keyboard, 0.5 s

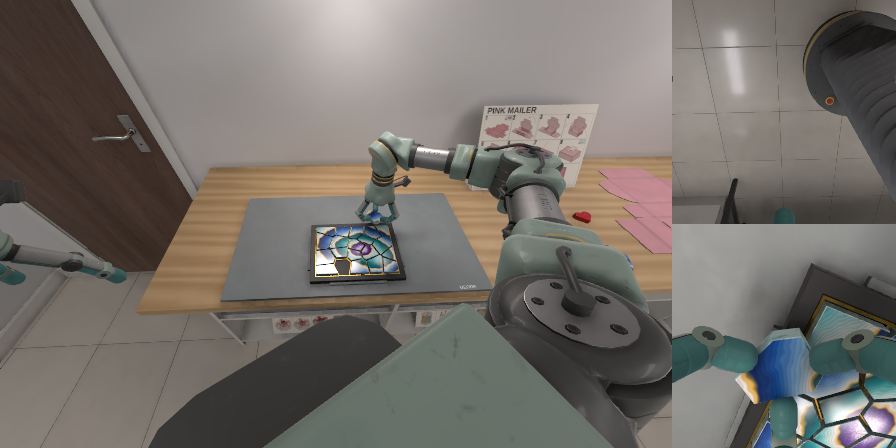R 127 555 523, 0 100 1, -10 1 -100, 36, tips 0 -26 132, 21 13 132, -23 13 132. L -379 296 124, 0 100 0, 86 0 52, 142, tips 0 82 147, 71 -41 147, -71 -41 147. Base. Head -31 48. Camera 612, 0 75 67, 100 0 0

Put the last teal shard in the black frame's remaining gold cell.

R> a46 s68 q55 x14
